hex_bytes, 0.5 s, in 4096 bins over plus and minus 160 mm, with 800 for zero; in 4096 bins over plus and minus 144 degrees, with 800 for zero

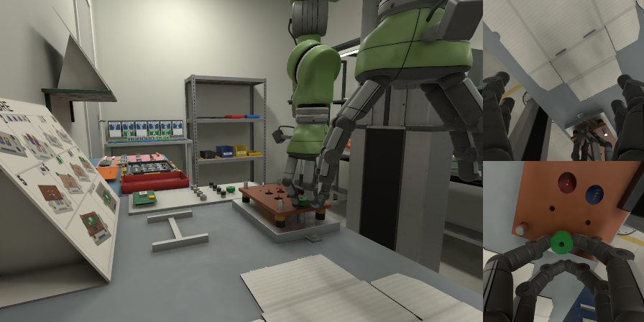R 132 160 499, 0 100 -1, 71 0 70, 19, tips 18 -19 145, 18 16 145, -18 6 145, -18 -3 145. L 164 55 271, 0 100 0, -98 0 19, 126, tips 18 74 147, 18 -74 147, -18 -74 147, -18 74 147. Base. Camera 228, 0 16 99, 100 1 0

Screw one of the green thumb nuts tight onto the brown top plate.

8057BB8007FC800913F7B800800800800800800800800800800800800800800800800800800000800800800800800800800800800800800800800800800
